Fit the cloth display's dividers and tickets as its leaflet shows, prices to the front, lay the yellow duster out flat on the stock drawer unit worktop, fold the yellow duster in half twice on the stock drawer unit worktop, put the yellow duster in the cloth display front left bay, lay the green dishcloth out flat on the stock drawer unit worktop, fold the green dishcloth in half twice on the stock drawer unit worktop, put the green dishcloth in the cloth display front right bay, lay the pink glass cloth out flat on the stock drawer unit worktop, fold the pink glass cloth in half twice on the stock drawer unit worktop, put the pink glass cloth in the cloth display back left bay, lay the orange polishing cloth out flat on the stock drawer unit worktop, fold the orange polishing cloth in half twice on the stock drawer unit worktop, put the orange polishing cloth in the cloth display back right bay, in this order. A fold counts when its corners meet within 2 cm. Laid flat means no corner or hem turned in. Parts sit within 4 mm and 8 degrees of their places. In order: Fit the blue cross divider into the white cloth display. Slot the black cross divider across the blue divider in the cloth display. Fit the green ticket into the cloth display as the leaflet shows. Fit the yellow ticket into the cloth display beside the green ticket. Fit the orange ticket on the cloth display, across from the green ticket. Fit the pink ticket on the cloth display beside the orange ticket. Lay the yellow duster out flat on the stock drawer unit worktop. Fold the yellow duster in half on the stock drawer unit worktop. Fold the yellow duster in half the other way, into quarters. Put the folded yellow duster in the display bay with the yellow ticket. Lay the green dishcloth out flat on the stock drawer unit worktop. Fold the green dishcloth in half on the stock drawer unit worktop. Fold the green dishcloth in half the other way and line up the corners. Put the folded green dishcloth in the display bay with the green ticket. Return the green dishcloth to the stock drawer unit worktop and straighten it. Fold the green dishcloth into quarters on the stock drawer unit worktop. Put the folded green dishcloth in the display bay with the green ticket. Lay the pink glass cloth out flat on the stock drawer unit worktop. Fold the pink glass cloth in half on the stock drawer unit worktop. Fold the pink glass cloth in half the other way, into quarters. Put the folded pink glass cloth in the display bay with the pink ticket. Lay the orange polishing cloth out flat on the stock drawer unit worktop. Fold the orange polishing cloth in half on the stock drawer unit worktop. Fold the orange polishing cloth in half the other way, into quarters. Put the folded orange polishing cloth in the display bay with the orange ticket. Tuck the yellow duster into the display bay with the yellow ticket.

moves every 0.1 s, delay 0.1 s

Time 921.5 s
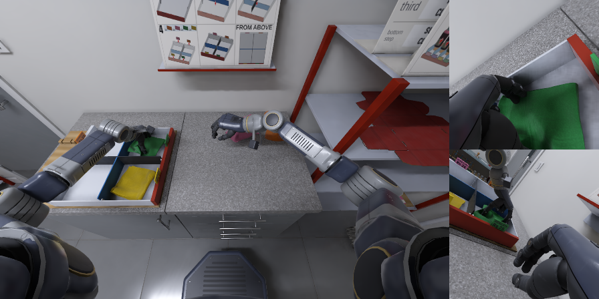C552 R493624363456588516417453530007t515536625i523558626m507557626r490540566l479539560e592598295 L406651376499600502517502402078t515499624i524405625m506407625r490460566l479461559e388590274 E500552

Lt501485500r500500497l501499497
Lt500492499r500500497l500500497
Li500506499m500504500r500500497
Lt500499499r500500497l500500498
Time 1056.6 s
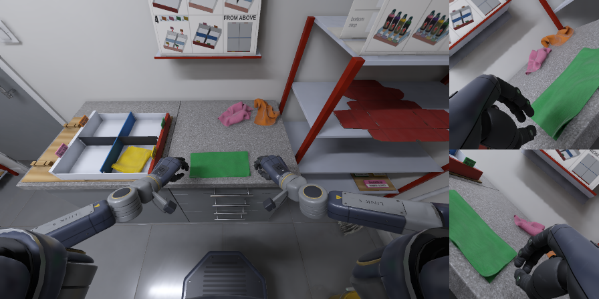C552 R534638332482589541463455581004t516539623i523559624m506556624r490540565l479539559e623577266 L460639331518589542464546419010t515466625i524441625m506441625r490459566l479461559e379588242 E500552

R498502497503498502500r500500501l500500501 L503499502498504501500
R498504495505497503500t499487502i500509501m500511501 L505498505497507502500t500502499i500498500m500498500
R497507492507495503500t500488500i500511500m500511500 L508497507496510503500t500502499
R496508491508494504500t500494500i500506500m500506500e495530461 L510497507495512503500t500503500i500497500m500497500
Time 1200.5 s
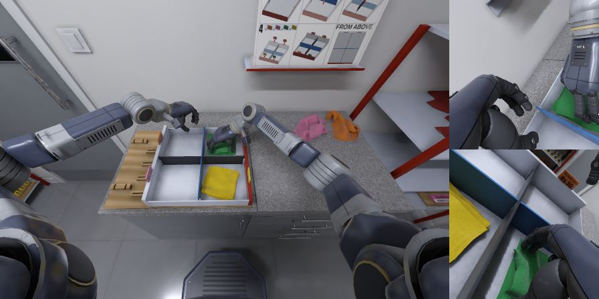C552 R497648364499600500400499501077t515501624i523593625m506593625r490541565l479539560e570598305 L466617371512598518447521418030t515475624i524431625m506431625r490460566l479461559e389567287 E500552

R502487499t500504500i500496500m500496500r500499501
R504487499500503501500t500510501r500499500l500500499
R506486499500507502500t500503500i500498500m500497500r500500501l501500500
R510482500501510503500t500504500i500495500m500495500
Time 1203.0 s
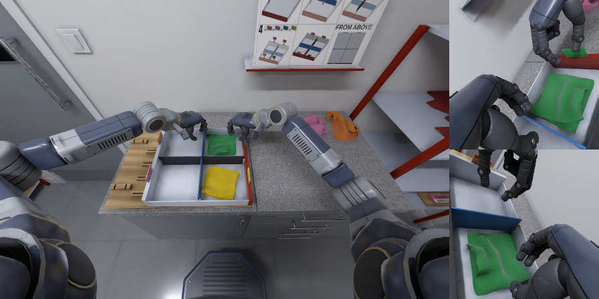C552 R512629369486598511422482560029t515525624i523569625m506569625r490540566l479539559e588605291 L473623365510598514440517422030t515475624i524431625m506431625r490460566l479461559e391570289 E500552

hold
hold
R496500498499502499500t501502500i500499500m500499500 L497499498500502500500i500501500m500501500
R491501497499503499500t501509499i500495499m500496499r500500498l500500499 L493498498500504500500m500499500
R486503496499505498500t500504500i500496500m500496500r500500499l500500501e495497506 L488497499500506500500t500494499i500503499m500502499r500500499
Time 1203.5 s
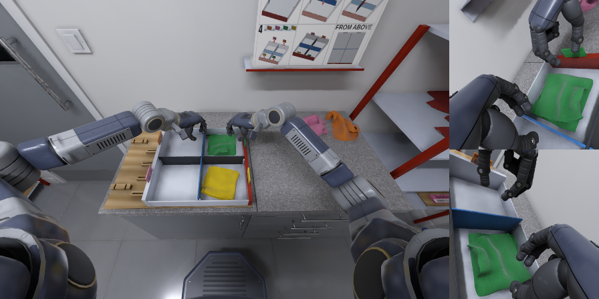C552 R511629368487599510423483562028t515526624i523568625m506568625r490540566l479539559e588605292 L472623365511598514439517423029t515476624i524431625m506431625r490460566l479461559e390570288 E500552

R482504494498507498500t500505499i500497499m500497499l500500499 L485497498500507500500t500497500i500502500m500503500r499500500
R481505494498507498500t501515495i499492498m500492497r500501498l500500498 L484497498500507500500t501492498i499504499m500504499r500500499
R481505494498507498500t500501501i500497501m500496501r500500501l500500501 L484497497500507500500t500500501i500502501m500502501r500500501
R482505494498508498500t500498502l500500501 L484497498500507500500t500496500i500502500m500502500r500500499
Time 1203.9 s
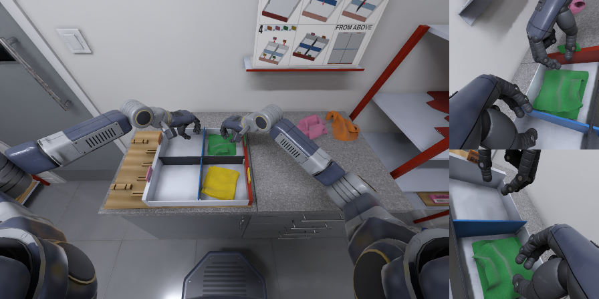C552 R504631366491599509429487570008t516538621i523561624m506561623r490540564l479539558e585605294 L466622364512598512431517430020t515470623i523435625m506434624r490460566l479461559e388570285 E500552

R482505494498508498500t499495503i501499501m500499502 L485497498500507500500t501488497i499506498m500506498r500500497l500500498e497505494
R483506494498507498500t500501501i500495500m500495500 L486497498500507500500t500498500i500502500m500502500r500499500l500500501
R484508495498507498500t500504500i500495500 L485496498500507501500t500504501i500499501m500499501r500500501l500500501
R487512495499507499500t501508498i499496499m500497499r500500499 L486496498499506501500t499508502r500500502
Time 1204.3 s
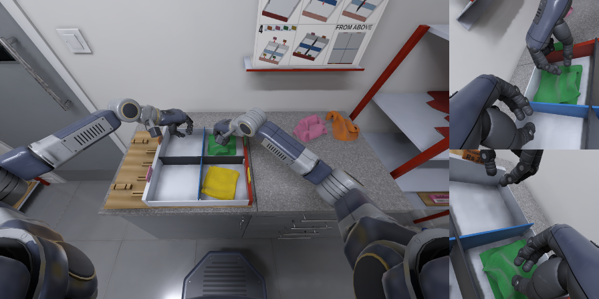C552 R496634364494600506437492578009t515534624i524558626m506558625r490540566l479539560e579605297 L459621364513598511424517437012t516464623i523438625m506437624r490459565l479461559e386573281 E500552

R491515495500507499500t501518494i499492497m500492496r500500497l500500498 L487495499500506500500
R492516495501507500500t500503499i500498499m500498499r500501500l501500500 L488495499500505500500
R492516495500506500500t500506498i500496499m500496499r500501499l500500499e492505498 L489495499500505500500
R493512496500505500500t501511495i499492497m500494497r500500497l500500497e494503500 L492496499500504500500
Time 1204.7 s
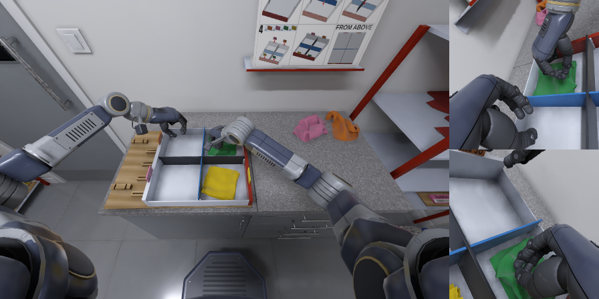C552 R491642362496600506447493584000t516543622i523554624m506553624r490541565l479539559e573608297 L452619364514599510418517445020t515471624i523436626m506435625r490460566l479461560e385575279 E500552

R495508497t501511496i499493498m500495498r500500497l501500497 L495497499500503500500
R498504498500502500500t499493503i500504501m500505502r500500502l500500502 L498498499
Rr500500502l500500502
Ri500503501m500504502r500500502
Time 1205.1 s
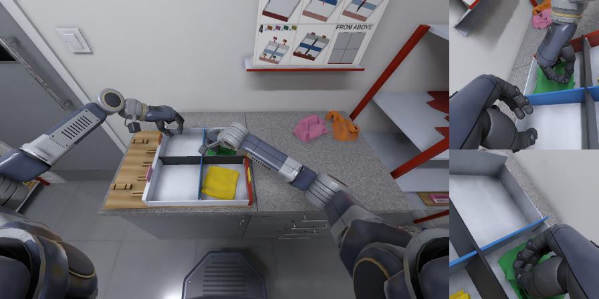C552 R489644362497600506450493586000t515542623i524554625m506554624r490540564l479539558e572609296 L451618364515599509417517447020t515471624i523436626m506435625r490460566l479461560e385576279 E500552

Rr500500502l500500501
hold
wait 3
R501499500
hold
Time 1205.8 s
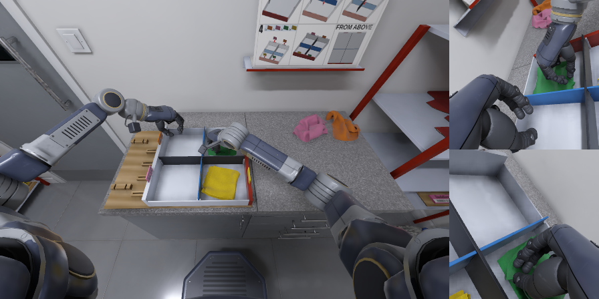C552 R489644362497600506450493586004t515538625i524556625m506556625r490540566l479539559e571609297 L451618364514599509417517447020t515471624i523436626m506435625r490460566l479461560e385576279 E500552

R501499499
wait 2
R502504501499500499500
R502508502497500499500
R501508501498501499500
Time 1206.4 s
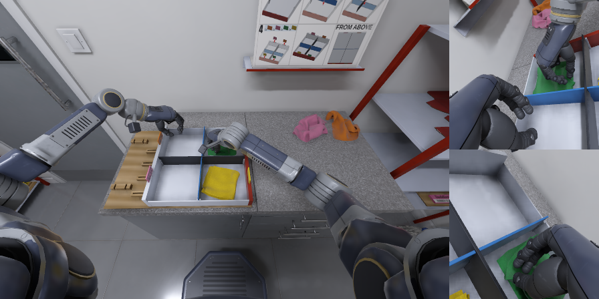C552 R490645362498600505450495586004t515538625i524556625m506556625r490540566l479539559e571608297 L451618364514599509417517447020t515471624i523436626m506435625r490460566l479461560e385576279 E500552

R500508500499502500500
R499508499500503500500
R498507500501504500500
R498505500500505500500t500499500
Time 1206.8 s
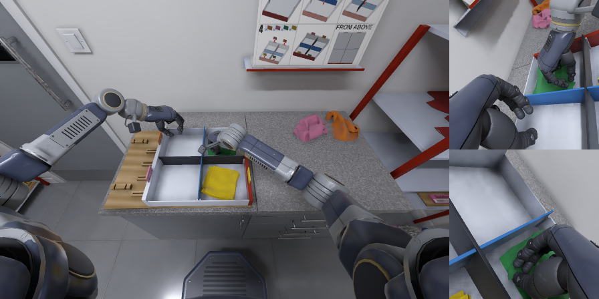C552 R489649363498600504453496588003t515538624i524556625m506556625r490540566l479539559e569609297 L451618364514599509417517447020t515471624i523436626m506435625r490460566l479461560e385576279 E500552

R499503500500506500500
R499501500500504500500
hold
hold
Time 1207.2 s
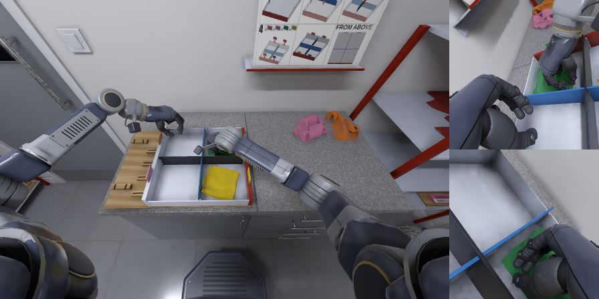C552 R488650363498600503459496591004t515537625i524556625m506556625r490540566l479539559e567610297 L451618364514599509417517447020t515471624i523436626m506435625r490460566l479461560e385576279 E500552

hold
R501499499500502500500
R499500500500505500500
R498501500500507500500
R498500500500507500500
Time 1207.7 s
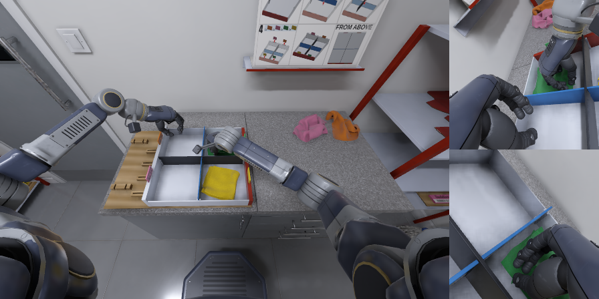C552 R488650364499600503463496593004t515537625i524556625m506556625r490540566l479539559e565610297 L451618364514599509417517447020t515471624i523436626m506435625r490460566l479461560e385576279 E500552

R498500501501507500500
R497500501501507500500t500501500
R497500500500507500500
R498500500500507500500
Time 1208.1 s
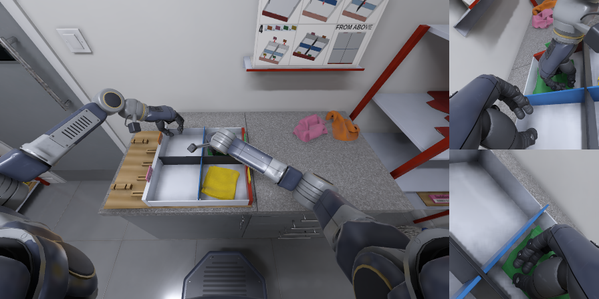C552 R486650364499600504474496596004t515537625i524556625m506556625r490540566l479539559e562610298 L451618364514599509417517447020t515471624i523436626m506435625r490460566l479461560e385576279 E500552

R499500500500506500500m500501500
hold
Rt501501499
hold
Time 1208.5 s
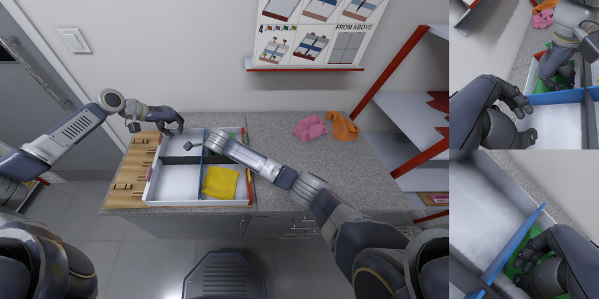C552 R486650365499600504480496598004t515537624i524556625m506556625r490540566l479539559e560610298 L451618364514599509417517447020t515471624i523436626m506435625r490460566l479461560e385576279 E500552

hold
R501498500t501501500
R501496499
R500493499
R501490499
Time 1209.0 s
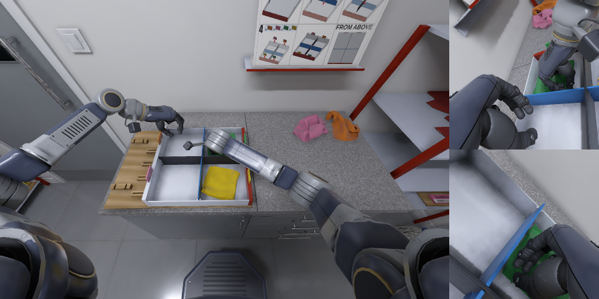C552 R486649365500600504480496598003t515538624i524556625m506557625r490540566l479539559e560609299 L451618364514599509417517447020t515471624i523436626m506435625r490460566l479461560e385576279 E500552

R501488499t500499500
R501487499
R505488499500497500500
R510489499501494500500
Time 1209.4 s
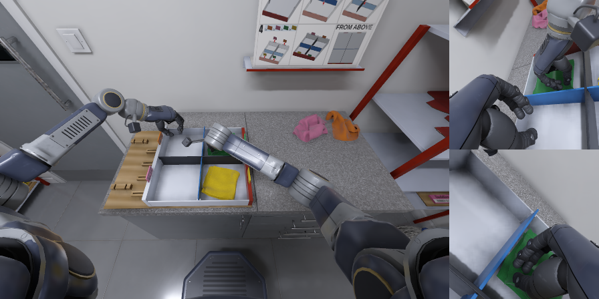C552 R486644365500600504478496598004t515537624i524556625m506557625r490540566l479539559e561608300 L451618363514599509417517447020t515471624i523436626m506435625r490460566l479461560e385576279 E500552

R515488500502491501500
R519486500501489501500 L502499499t500501500i500499500
R520484500501488501500e523496497 L507500499500497500500
R519484500502488501500 L513502499500495500500t500502500i500498500m500498500
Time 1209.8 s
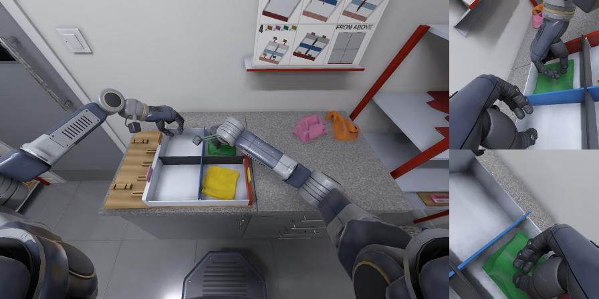C552 R493638365498600506463494593004t515537624i524556625m506557625r490540566l479539559e570608298 L452618364514599509418517446021t515471624i523435626m506435625r490460566l479461560e385575279 E500552

R519488502502487501500 L519503499500493500500e501492505
R520492503502487501500 L522504499500490501500t500502500i500498500m500498500
R520494504502487502500 L524504499500489501500t500502500
R520495504502487502500 L526504498501490500500t500503500i500497500m500498500
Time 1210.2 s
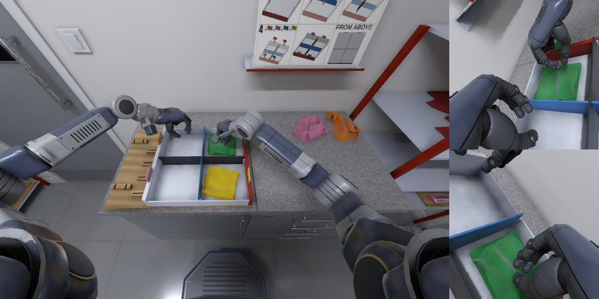C552 R501634367494600508446490584004t515537624i524556625m506557625r490540566l479539559e579607295 L461620364512599511426516435025t515473624i523433626m506433625r490460566l479461560e386571282 E500552

R520495504502487502500 L525504498501490500500t500502500
R518495503502487502500 L524504499500490500500t500502500m500498500e509486516
R515495502501490501500 L519503499500492500500e509489514
R510496502501493501500 L514502498500495499500e507496509
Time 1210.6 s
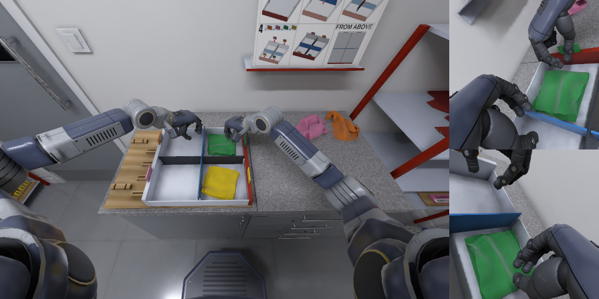C552 R508632369491599510433487573004t515537624i524556625m506557625r490540566l479539559e584607293 L469622364511599513434516426029t515475624i523431626m506431625r490460566l479461560e388566286 E500552

R505498501 L507501498500497499500e504499505
R501500499500499500500
L500499499
hold
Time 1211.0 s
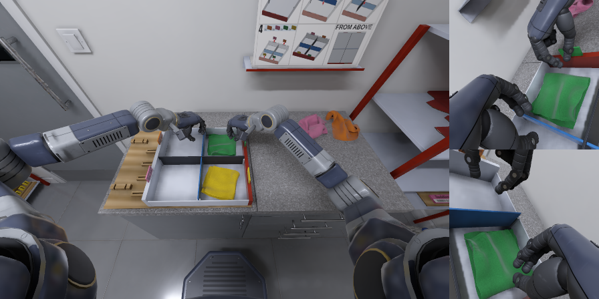C552 R510632369490599510430486570004t515537624i524556625m506557625r490540566l479539559e585606292 L472623364511599513437517424030t515476624i523431626m506431625r490460566l479461560e390565288 E500552

hold
hold
hold
R500500498
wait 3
R496500499500503500500t500498500i500503500m500502500 L496498499501501500500t500499500
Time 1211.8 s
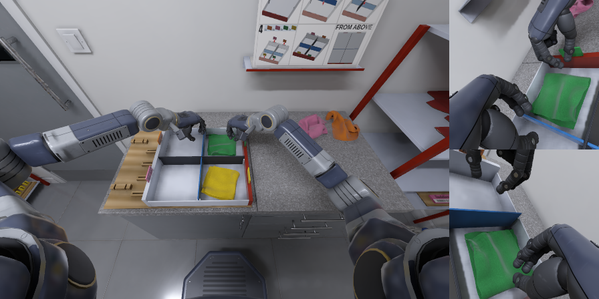C552 R510632369490599510430486570004t515537624i524556625m506557625r490540566l479539559e585606292 L472623364511599513437517424030t515476624i523431626m506431625r490460566l479461560e390565288 E500552

R491501500499506499500t500495500i500505500m500504500 L492497499501503500500t501500500i500501500
R485501500498510499500t500494500i500506500m500506500 L487496499500505500500t501495499i500504499m500503499r500500499l500500499
R483501500498513499500t500496500m500504500 L484496499500506500500t500497500i500503500m500503500r500501500l501500500
R481501500498513498500t500494500i500507500m500507500e485495512 L483495499500506500500t500492499i500504499m500504499r500500499l500500499
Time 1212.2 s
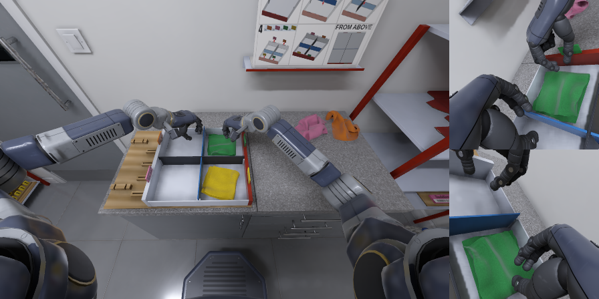C552 R504633370492599508440489579015t515532624i524562625m506562625r490540566l479539559e581606295 L467622364512598513432517428024t515473624i523434625m506433625r490460566l479461559e387567285 E500552

R482501501498513498500t500496500i500504500m500504500 L482495499500507500500t500500501i500501500m500502500r500500501l500500501
R482501501498513499500t500492500i500508500m500508500 L483495499500507500500t500496499i500503499m500503499r500499500l500500499
R482502500498514499500t500496500i500503500m500503500 L484496499500506500500t501489497i499506499m500506498r500500497l500500498
R483504500498514498500t500492500i500508500m500508500 L484496499500506500500t500498500i500501500m500501500r499500500l501500500e498505495
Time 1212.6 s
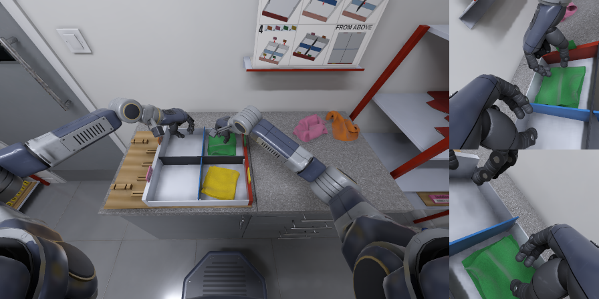C552 R496634370496600506457493590030t515525624i524569625m506570625r490540566l479539559e572604300 L459620364513598512426518435014t515467623i523438624m506437624r490460565l479461559e385571280 E500552

R484506501499513498500t500496500i500503500m500503500 L484496499500506500500t501494499i500502500m500502500r500500499l500500499
R486510501499513499500t500493500i500507500m500507500 L486497500500505501500t499507502i501497501m500497502r500500502l500500502
R488514500499513500500t500496500i500503500m500503500 L488497500500505501500l500500501
R490516500498513500500t500494500i500506500m500506500 L489497499500505500500
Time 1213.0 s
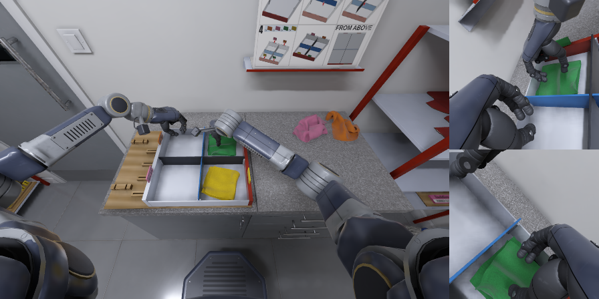C552 R489639371499600504476496597043t515518624i524576625m506576625r490540566l479539559e563604303 L453619364513599511420517442016t515468624i524437625m506436625r490460566l479461559e385573279 E500552

R491515500498513500500t500497500i500503500m500503500 L489497499500505500500
R492511499499510500500t500496500i500504500m500504500 L492498499500504500500
R495508499500507500500 L495498499500503500500
R498504499
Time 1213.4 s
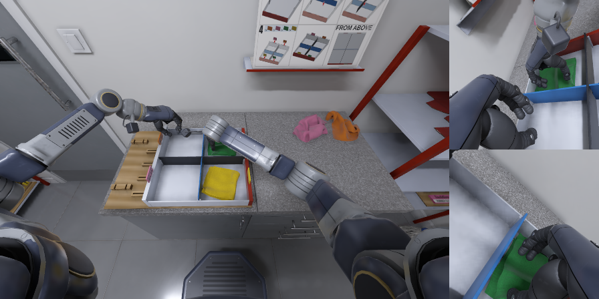C552 R486645371499600502492498600051t515514624i524580625m506580625r490540566l479539559e556604303 L449618364515598510417518447019t515470624i524436625m506436625r490460566l479461560e385575278 E500552

hold
R501499499500500500500 L501499499
hold
hold
hold
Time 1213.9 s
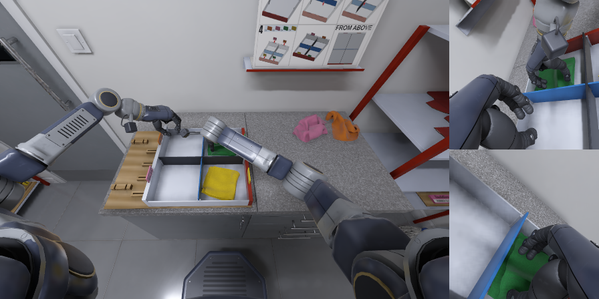C552 R486645371500600502493498600053t515513624i524580625m506581625r490540566l479539559e556604303 L448618364514598510417517447019t515470624i524436625m506436625r490460566l479461560e385575278 E500552

hold
L502499498
hold
L502499499
R501499499
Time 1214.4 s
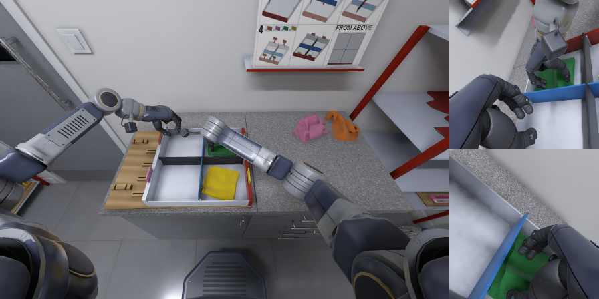C552 R486645371500600502493498600053t515513624i524580625m506581625r490540566l479539559e556604303 L448618364514598510417517447019t515470624i524436625m506436625r490460566l479461560e384575278 E500552

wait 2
R503503498500501500500
R504508498500502500500
R504510498
R502509499
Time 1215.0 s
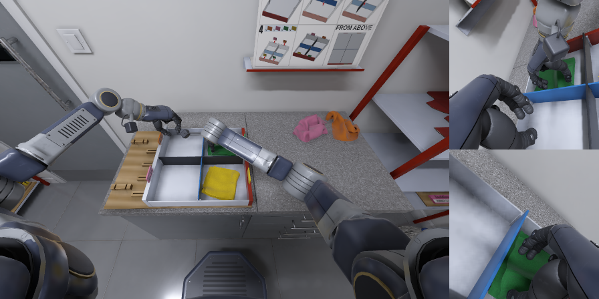C552 R486647371500600502494498600053t515513624i524580625m506581625r490540566l479539559e556606302 L449618364514598510417517447019t515470624i524436625m506436625r490460566l479461560e385574278 E500552

R501506499
R501504499
R501502501
R501500502500501500500
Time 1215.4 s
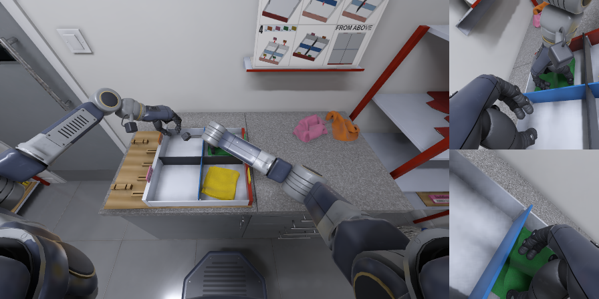C552 R487650371500600502494498600053t515513624i524580625m506581625r490540566l479539559e556606302 L449618364514598510417517447019t515470624i524436625m506436625r490460566l479461560e385574278 E500552

R500499502500502500500
R500499502
R501499503501502500500
R501499503
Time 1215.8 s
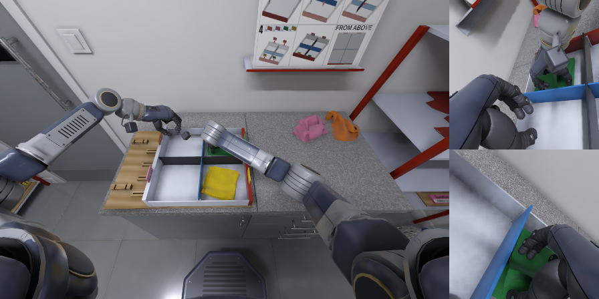C552 R486650372500600501496499600053t515513624i524580625m506581625r490540566l479539559e555605302 L449618364514598510417517447019t515470624i524436625m506436625r490460566l479461560e385574278 E500552

R500499503500502500500e498495505
R500499502e497495505
hold
hold
